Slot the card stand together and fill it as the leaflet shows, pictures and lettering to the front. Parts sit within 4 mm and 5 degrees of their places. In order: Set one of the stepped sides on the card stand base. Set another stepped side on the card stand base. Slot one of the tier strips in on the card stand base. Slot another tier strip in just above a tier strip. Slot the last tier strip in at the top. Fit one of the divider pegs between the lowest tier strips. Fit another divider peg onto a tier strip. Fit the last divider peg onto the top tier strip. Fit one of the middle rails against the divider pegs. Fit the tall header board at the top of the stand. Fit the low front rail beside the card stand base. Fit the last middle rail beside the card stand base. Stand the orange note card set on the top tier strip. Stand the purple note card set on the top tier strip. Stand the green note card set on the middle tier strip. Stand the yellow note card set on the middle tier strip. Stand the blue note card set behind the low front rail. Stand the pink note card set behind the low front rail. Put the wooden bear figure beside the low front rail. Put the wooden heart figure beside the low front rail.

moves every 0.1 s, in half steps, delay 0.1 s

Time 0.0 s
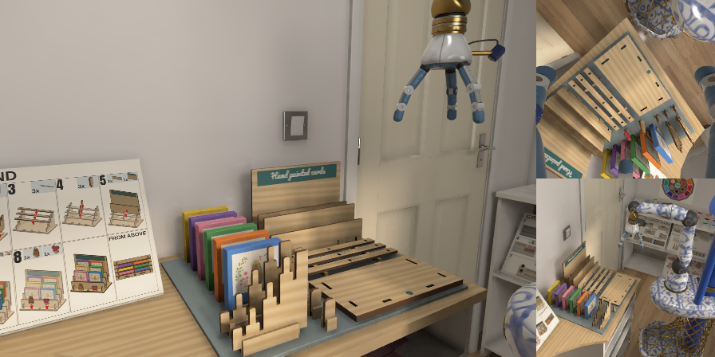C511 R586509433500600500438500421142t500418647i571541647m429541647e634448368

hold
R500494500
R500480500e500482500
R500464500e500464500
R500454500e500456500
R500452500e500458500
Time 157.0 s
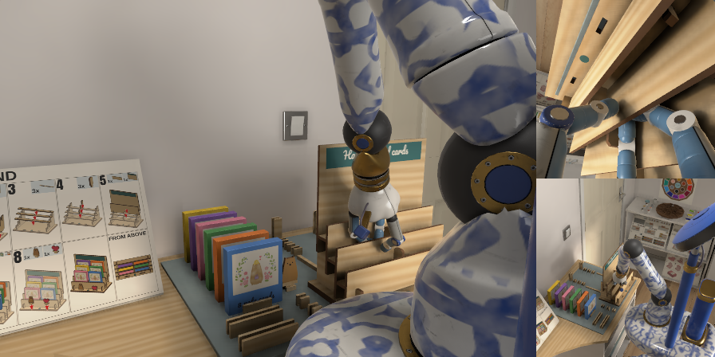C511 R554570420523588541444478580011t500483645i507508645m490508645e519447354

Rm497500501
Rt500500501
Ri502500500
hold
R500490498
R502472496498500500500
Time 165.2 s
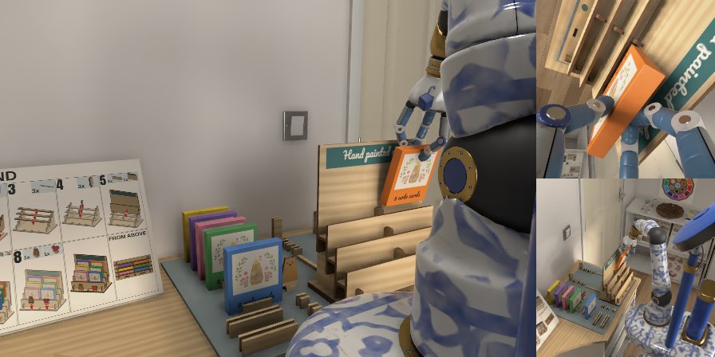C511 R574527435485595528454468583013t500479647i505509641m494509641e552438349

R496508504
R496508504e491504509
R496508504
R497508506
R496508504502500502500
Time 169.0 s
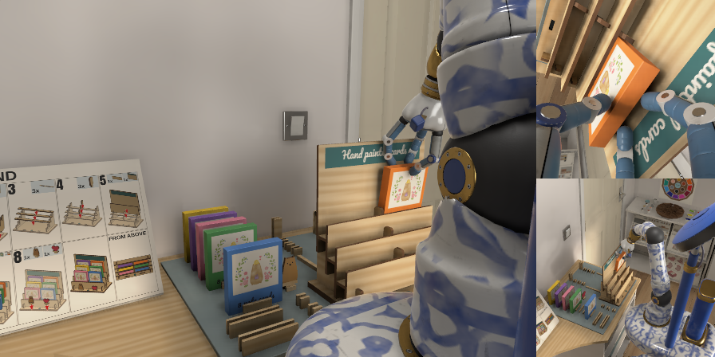C511 R572533440479591537456458580036t500475647i523513647m477513647e551440353

R494462479i499499500m501500500
R487460471498500498500
R471454473496500498500m500499500
R452446485494500499500t500499500i501500500m499500500
R432448501494500497500t500496500i503502500m496501500
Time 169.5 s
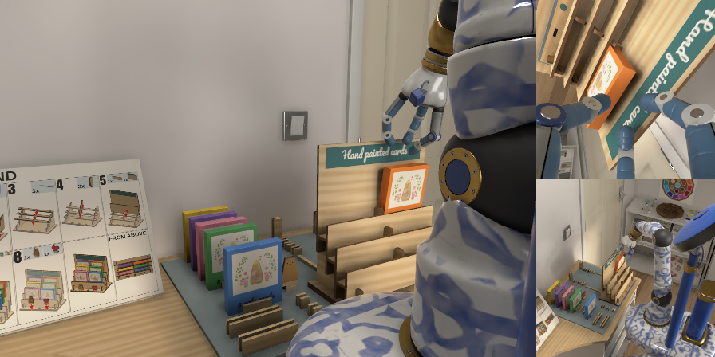C511 R567521433480591536456459580035t500474647i522512647m478513647e552436341

R417456515494498497500t500497500m497502500
R406470528492498497500
R401486534492500497500
R401506534494500499500
R403526530494500499500
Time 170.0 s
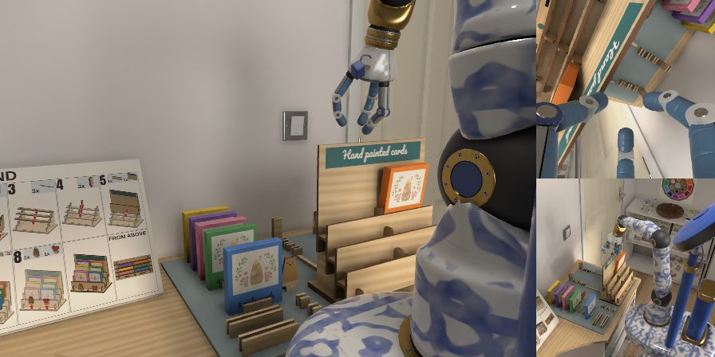C511 R543513439484594530455466582042t500471647i525514647m475515647e549436340

R406540528496500498500
R408550526496500498500
R410556521496500498500
R412558521496500498500
R412560521496500498500
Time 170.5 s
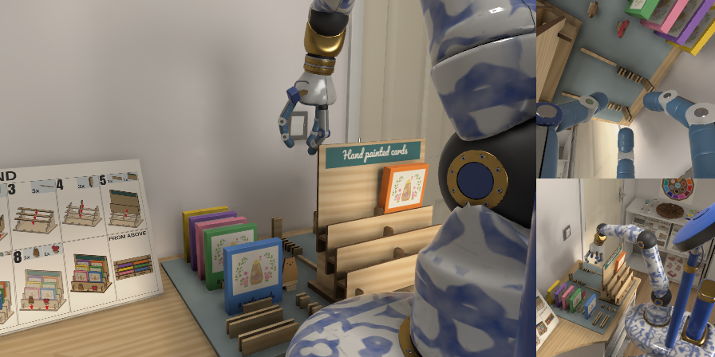C511 R517525445487596524454472584042t500471647i525514647m475515647e538440352

R412560521496500498500
R414560521496500498500
R414560521496500498500
R414560521496498498500
R414560521498498498500
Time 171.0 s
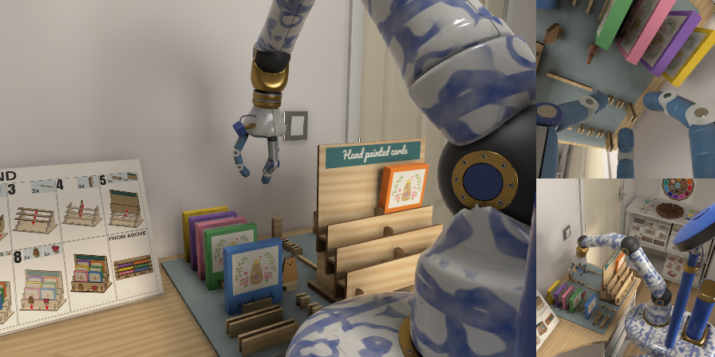C511 R495540450489597520454477586042t500471647i525514647m475515647e524451365

R414560521498500498500
R414560521496500498500
R424554520
R441542516498500500500
R465524508
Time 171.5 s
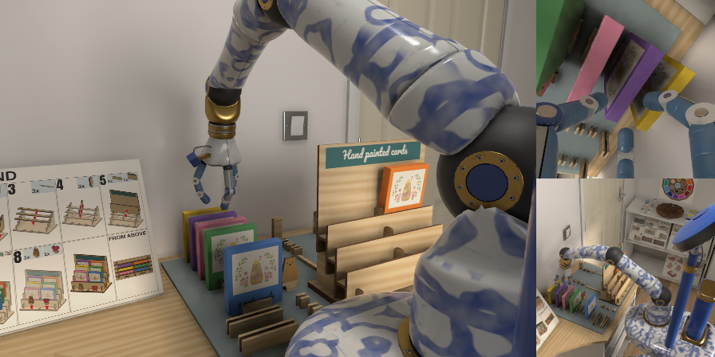C511 R471558456492598515453483587042t500471647i525514647m475515647e509468376

hold
hold
hold
hold
R500516502
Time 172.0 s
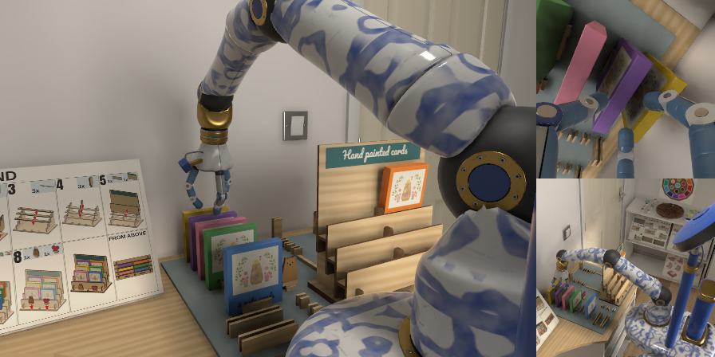C511 R468560457492599515453483587042t500471647i525514647m475515647e506472378

R500532504
R500538504
R500532502
R500518500
hold
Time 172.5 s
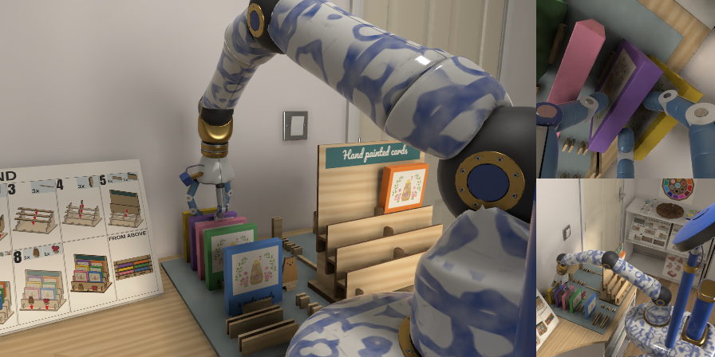C511 R468567457492599515453483587042t500471647i525514647m475515647e505475380

hold
Rt500503500i497499500m503498500
Rt500509500i493496500m508495500
Rt500507500i494497500m505497500
Rt500508497i490494496m510494496
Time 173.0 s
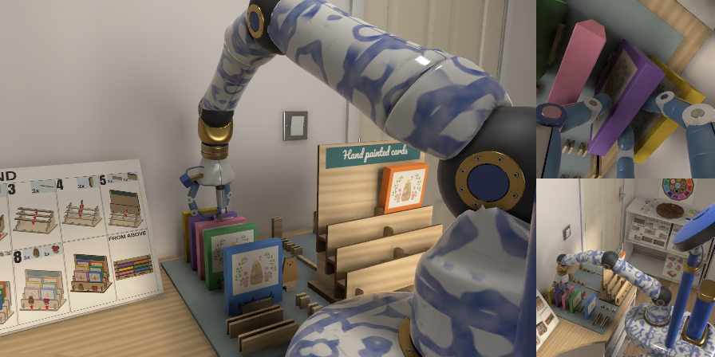C511 R468568457492598515453483587035t500475647i522513647m478513647e505475380

Rt500517492i479487488m521487488
Rt500526485i470482478m531481477
Rt500527485i473482479m527482478
Rt500528484i480483482m521482481
Ri481483484m519483483
Rt500527485
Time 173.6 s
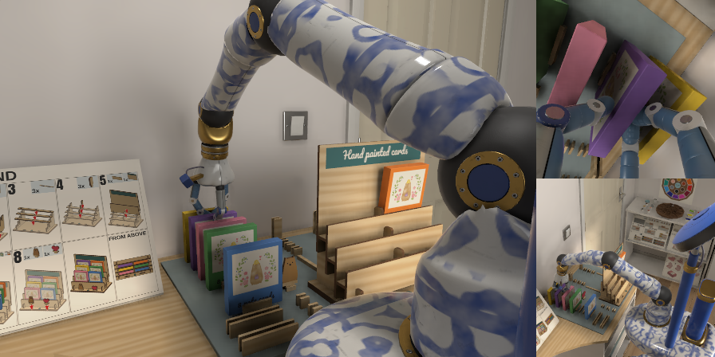C511 R468568457492599515453483587013t500479646i506510641m494510641e505476380

Ri482483484
R498494500
R500470500
R500442500t500526486i483483485m518483484
R504420496
R507408491e511460473
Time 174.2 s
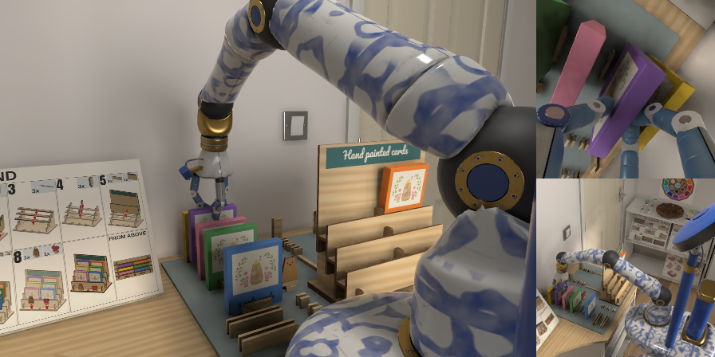C511 R467561457492599515453483587012t500479646i505509641m494509641e506473379

R518402482502500502500i484485487m517485486e516448464
R528404475502500504500
R535414464502502504500t500526486i485486487
R542432455502502504500
R550450441500502504500m516486487
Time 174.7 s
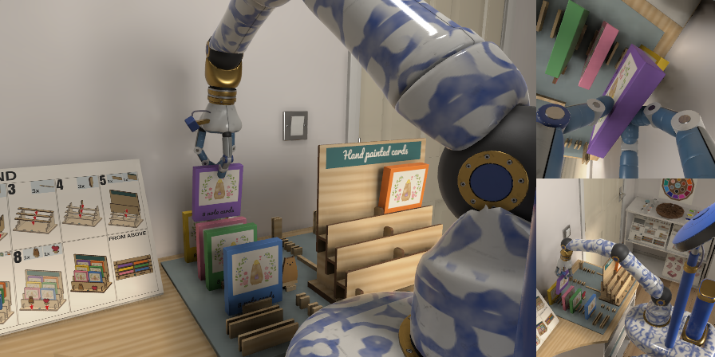C511 R473536452489598517454479586012t500479646i505509641m494509641e513458368

R559464430i485486488
R562476421496502502500
R564484417
R566488415494500501500
R568490415494500501500
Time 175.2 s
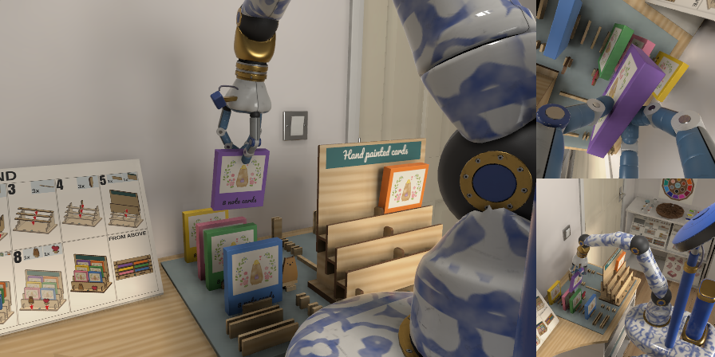C511 R489527433486597518456477587012t500479646i505509641m494509641e528442350

R568492419494502501500
R568492421494502501500
R573492428
R578492440498500500500
R581492464502500500500
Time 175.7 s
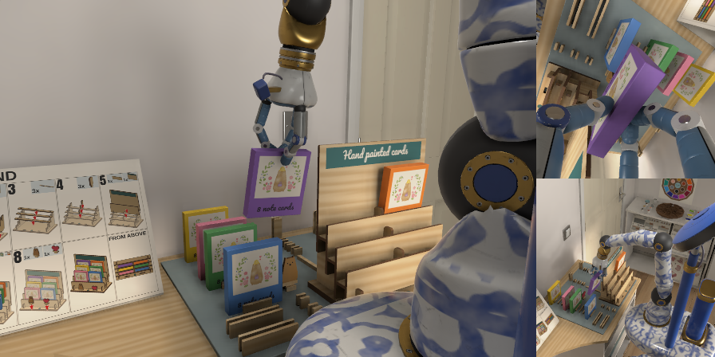C511 R508525411484598515457479588012t500479646i505509641m494509641e548435332

R583494487504500498500
R590496511508498497500
R595496528510498497500
R597498540512498497500
R591504547512500497500
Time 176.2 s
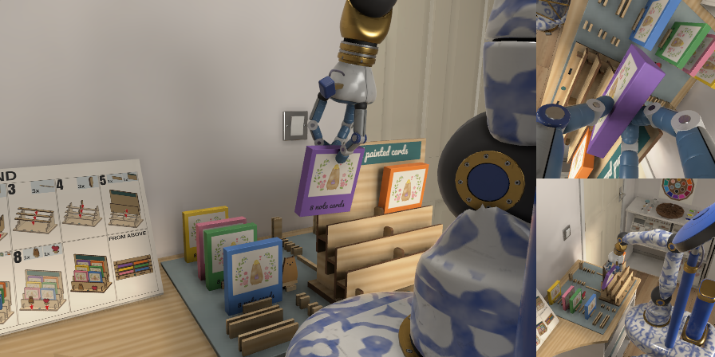C511 R529524408483597520456474586012t500479646i505509641m494509641e558435322

R571512545510500497500
R548516537
R525510524
R509502509502500498500
hold
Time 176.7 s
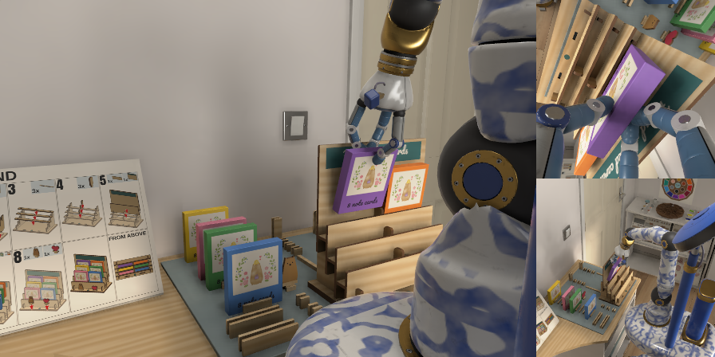C511 R548526420484595527455469584012t500479646i505509641m494509641e555434329

hold
hold
R498504502
R496506504500500502500
R497508506
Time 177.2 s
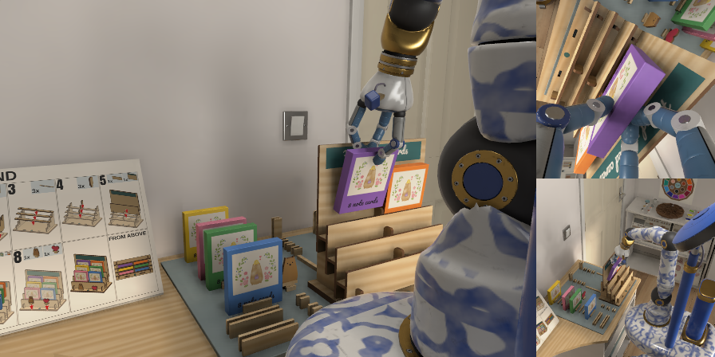C511 R548526420485595528455468583012t500479646i505509641m494509641e554434329

R497508508
R497508506502500500500
R499508506
R498508504
R496508504502500502500
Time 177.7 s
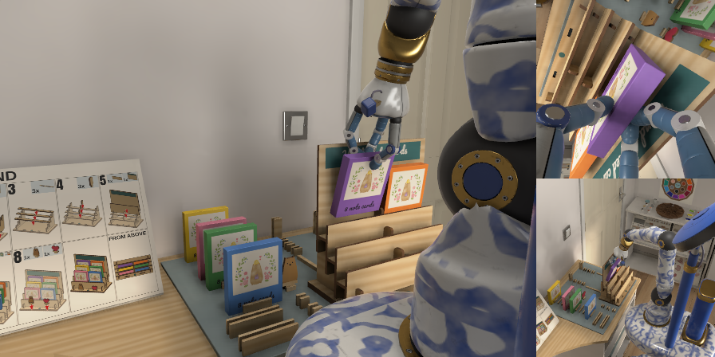C511 R547529422484595528455468583012t500479646i505509641m494509641e553435331

R496508504
R498508504t500525487
R498508504
R498510504
R498510504502500502500
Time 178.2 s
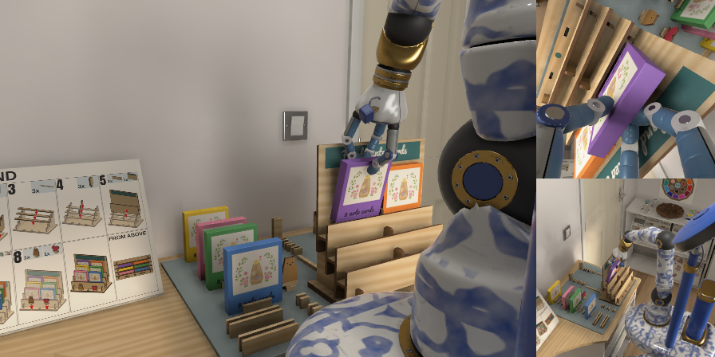C511 R546531423483594529455467583013t500478646i505509641m494509641e551435333

R498508504
R498508504
R496510504
R496510504504500502500
R498510504
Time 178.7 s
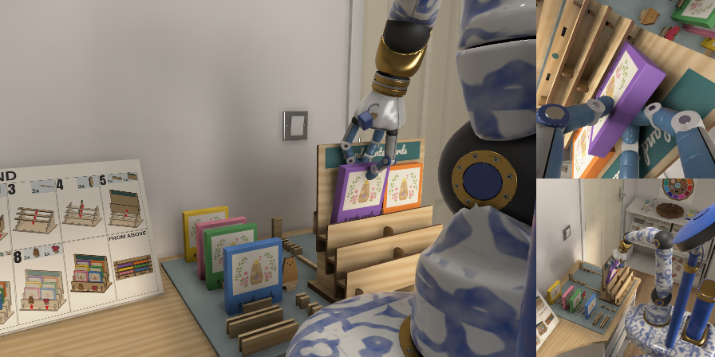C511 R546534424483594529455466583013t500479646i505509641m494509642e549435336

R498510504
R496512504t500524488i486485488m515485487
R496508504
hold
R500500502t500523488i486486488
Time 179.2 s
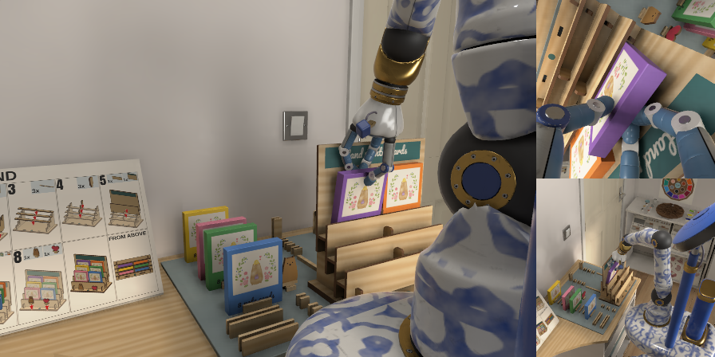C511 R545537425482594530455465582013t500479646i505510642m494510642e548435338

hold
hold
R498500502t500522489i487488489m514488489
Rt500514494i495493496m505493496
Rt500502499i508501502m493501502
Rt500496501i514504505m485502504
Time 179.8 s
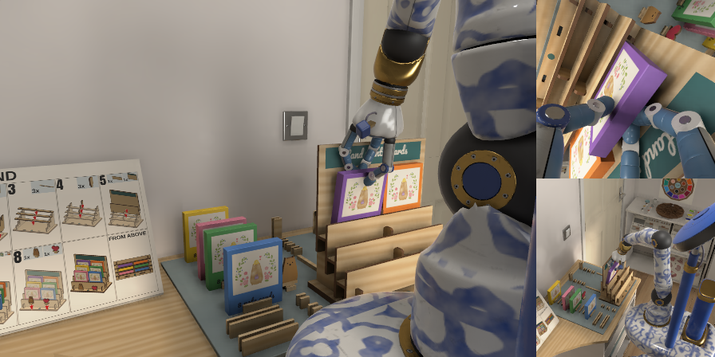C511 R545537425482594530455465582014t500479646i506511642m494510642e548435338

Rt500496501i516504505m483502504
Ri514503504m486503504
Ri511501502m490502502
Ri508500501
hold
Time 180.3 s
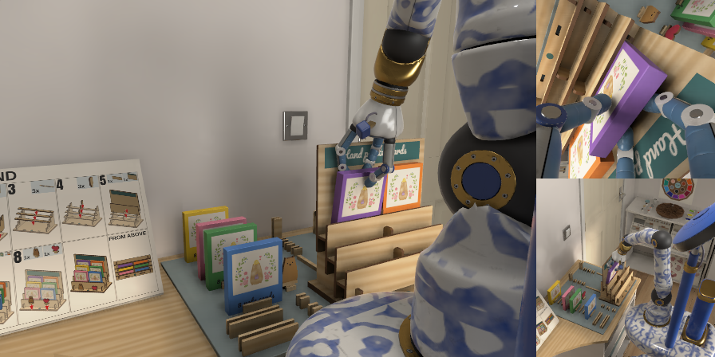C511 R545537425482593531455464582037t500475647i523513647m476513647e548435338

Rm499501500
Ri496500499
Ri495500499m501501500
Ri494500499m502502500
R500494500502500502500i496500499m503502500
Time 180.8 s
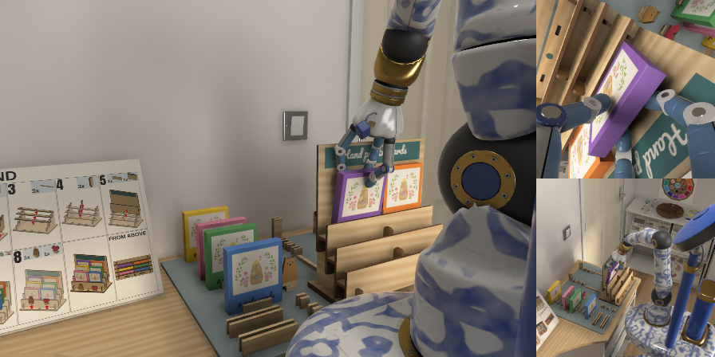C511 R545537425482593531455464582039t500475647i525512647m474512647e548435338

R500482502509500505500i497500500
R500470500513500505500i499500500m503502500
R500468496508500503500
R499470492504500504500i501500500m502501500
R499474486500500502500m501499500
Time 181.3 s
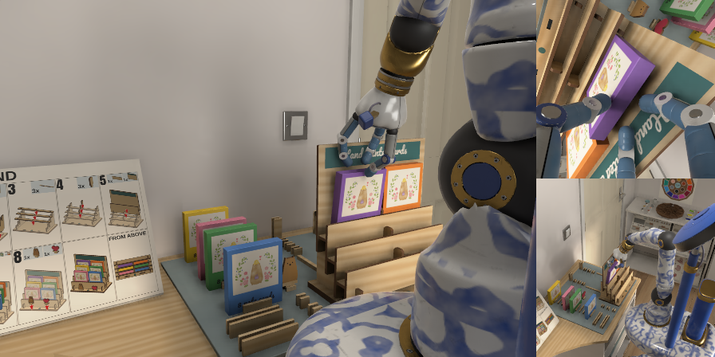C511 R545531425479590537457457579035t500475647i521512647m478514647e552435332

R500480484498500498500
R501490490
hold
hold
hold
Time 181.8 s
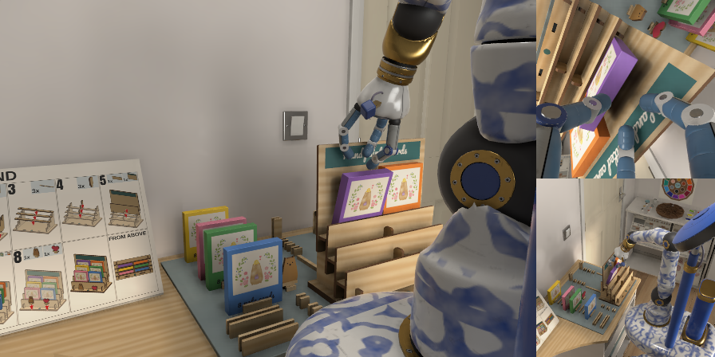C511 R545527422479591537457458580034t500475647i522512647m479513647e556434327

hold
R510508483504500502500t500503500i498499500m503498500
R522516464509500505500t500506500i496498500m504497500e536502460
R529524453513500507500i496498500
R530534455513500507500t500504499i496498499m505497498
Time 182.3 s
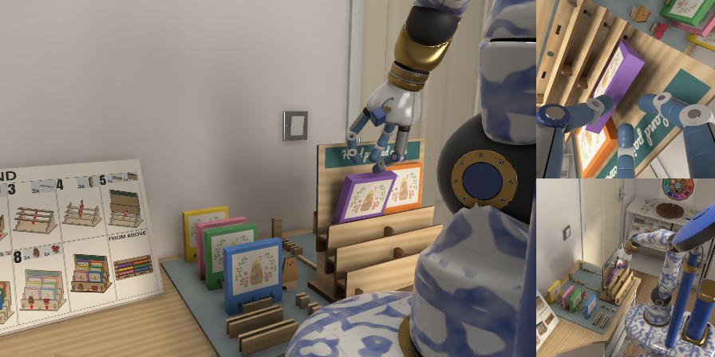C511 R548530417477588541458453578028t500479647i519511647m481511647e560435322

R523536467511500505500t500508497i490494496m511493495
R514534482509500505500t500501500i499499500m500499500
R502526502506500503500t500498501
R493516515m495503502
R493508515
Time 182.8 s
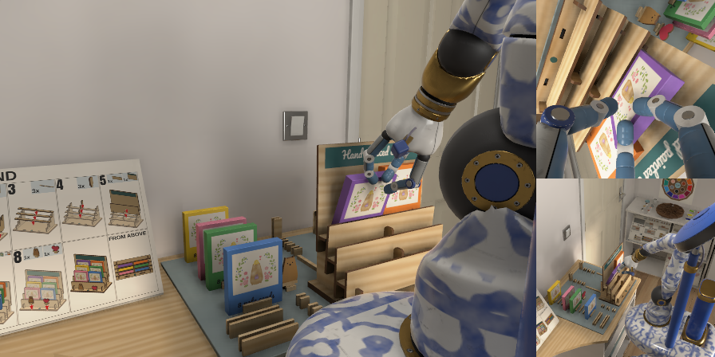C511 R552538413472583549460444573020t500482646i516509646m485508646e568436318

hold
hold
hold
hold
R498500502
R496500504
